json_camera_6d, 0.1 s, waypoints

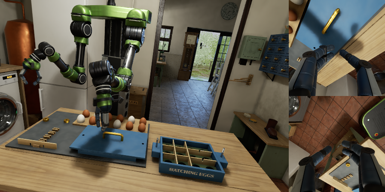R -718 -85 1006, -23 95 23, 75 2 66, 25, tips 0 -22 145, 12 20 146, -12 20 146. L -179 126 676, -17 90 40, 48 43 -76, 13, tips 0 15 145, 12 -14 146, -12 -14 147. Base. Camera 501, 12 -94 -32
{"right": {"position": [-0.718, -0.085, 1.006], "rotation": [-0.616, -0.321, 0.719, 0.754, 0.021, 0.656], "gripper": 0.025, "thumb": [0.000, -0.022, 0.145], "index": [0.012, 0.020, 0.146], "middle": [-0.012, 0.020, 0.146]}, "left": {"position": [-0.179, 0.126, 0.676], "rotation": [0.861, -0.062, 0.505, 0.480, 0.430, -0.765], "gripper": 0.013, "thumb": [0.000, 0.015, 0.145], "index": [0.012, -0.014, 0.146], "middle": [-0.012, -0.014, 0.147]}, "base": [0.000, 0.000, 0.000]}

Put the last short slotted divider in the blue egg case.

{"right": {"position": [-0.718, -0.085, 1.005], "rotation": [-0.617, -0.312, 0.723, 0.757, 0.017, 0.653], "gripper": 0.025, "thumb": [0.000, -0.022, 0.145], "index": [0.012, 0.021, 0.146], "middle": [-0.012, 0.021, 0.146]}, "left": {"position": [-0.293, 0.114, 0.671], "rotation": [0.961, 0.032, 0.275, 0.233, 0.439, -0.868], "gripper": 0.012, "thumb": [0.000, 0.016, 0.145], "index": [0.012, -0.014, 0.146], "middle": [-0.012, -0.014, 0.147]}, "base": [0.000, 0.000, 0.000]}
